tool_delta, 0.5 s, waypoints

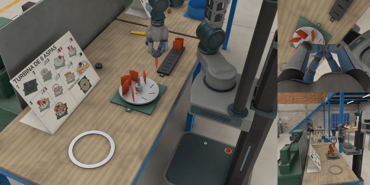R 79 860 1199, 0 100 0, 79 0 -61, 4, tips 0 -12 156, 11 0 157, 0 11 157, -12 0 156. Base. Camera 1070, 0 68 73, 100 1 0

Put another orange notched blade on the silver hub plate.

R371526521501499410496t500513492i479500486m500480487r520500488 B500500500
